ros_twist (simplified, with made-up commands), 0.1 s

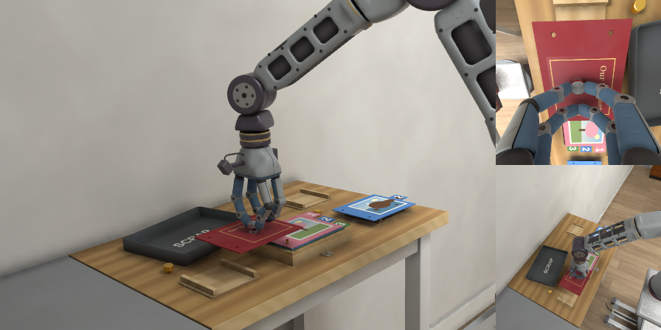R 774 211 97, 0 0 -100, 100 0 0, 14, tips 19 -15 145, 18 15 146, -18 5 142, -18 -5 142. Base. Camera -68 998 492, 72 -65 -24, -68 -73 -6

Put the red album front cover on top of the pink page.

twist: {linear: {x: 0.023, y: -0.231, z: -0.001}, angular: {x: 0.00, y: 0.00, z: 0.00}}
gripper: {position: 0.000}
thumb: {thumb_x: 0.000, thumb_y: 0.000, thumb_z: 0.000}
index: {index_x: 0.000, index_y: 0.000, index_z: 0.000}
middle: {middle_x: 0.000, middle_y: 0.000, middle_z: 0.000}
ring: {ring_x: 0.000, ring_y: 0.000, ring_z: 0.000}
cmd_vel: {linear: {x: 0.000, y: 0.000}, angular: {z: 0.00}}
